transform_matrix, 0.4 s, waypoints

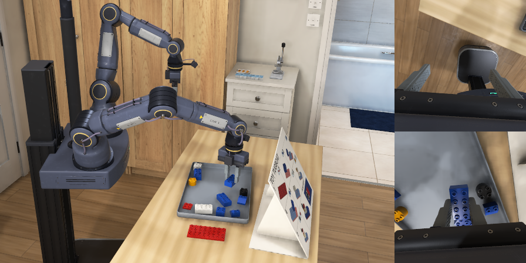R 607 -201 885, 0 0 -100, 84 -54 0, 30. L 375 235 1069, 0 0 -100, 0 -100 0, 110. Camera 413 -1752 1798, 3 91 -42, 100 -2 2
right matrix: 0.537 0.844 0.000 0.607 0.844 -0.537 -0.003 -0.201 -0.002 0.001 -1.000 0.885; gripper: 0.030
left matrix: 1.000 0.000 -0.002 0.375 0.000 -1.000 0.000 0.235 -0.002 0.000 -1.000 1.069; gripper: 0.110

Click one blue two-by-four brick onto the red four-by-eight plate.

right matrix: 0.842 0.540 0.000 0.566 0.540 -0.842 -0.003 -0.298 -0.002 0.003 -1.000 0.895; gripper: 0.000
left matrix: 1.000 0.000 -0.002 0.375 0.000 -1.000 0.001 0.234 -0.002 -0.001 -1.000 1.069
